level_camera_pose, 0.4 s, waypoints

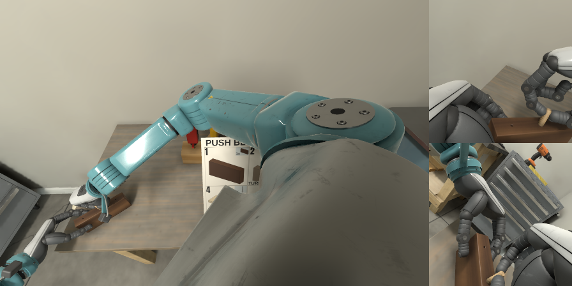R -375 550 203, -9 99 5, -100 -9 0, 0, tips 17 35 106, 19 53 108, 6 45 63. L -414 579 169, 70 49 51, 60 -2 -80, 35, tips 15 -22 124, 21 -72 126, 4 -72 125. Base. Head -55 49. Camera 629, 0 76 65, 100 0 0
R406637301491599505400491500000t500500500i500500500m500500500 L396645292570549551560498420035t500500500i500500500m500500500 B500500500 E500500

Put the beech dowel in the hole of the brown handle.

R406638301491599505400491500004t500497500i500503500m500500501 L396645292570549551560498420036i499500500
